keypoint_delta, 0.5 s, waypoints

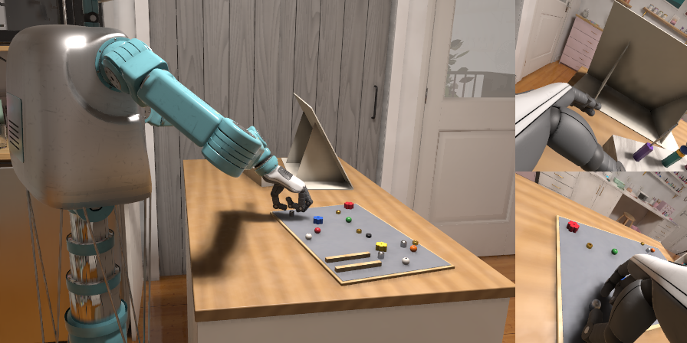R 98 445 1202, 6 99 16, 94 0 -34, 12, tips 18 27 107, 18 66 107, 6 43 74. L -55 369 1758, 48 37 -80, -82 -12 -55, 96, tips 15 12 123, 21 -106 124, 4 -106 125. Base. Camera 463, 0 27 96, 100 -2 0

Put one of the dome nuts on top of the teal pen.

R500515501506499498497499502t500500500i500500500m500500500 L500500500t500500500 B500500500
